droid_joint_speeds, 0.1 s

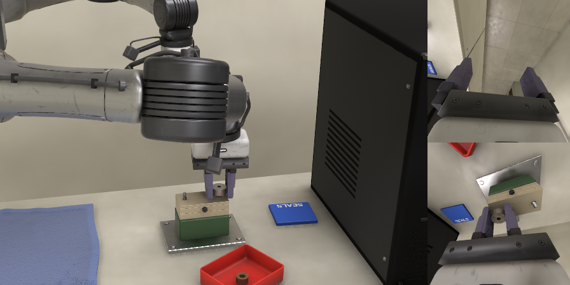R joints 97 37 -113 113 88 -70 -8, 467 -152 93, 0 0 -100, -99 14 0, 25. L joints 90 45 -92 118 89 -88 73, 450 175 161, 0 0 -100, 0 100 0, 94. Torso joints 389. Camera 223 -1149 650, 21 89 -42, 97 -22 1

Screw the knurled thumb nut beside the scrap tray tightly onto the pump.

[0.12, -0.01, -0.08, 0.02, 0.08, 0.04, 2.14, 0.80, 0.04, 0.00, 0.03, 0.01, 0.05, -0.04, 0.00, 0.00, -0.027]
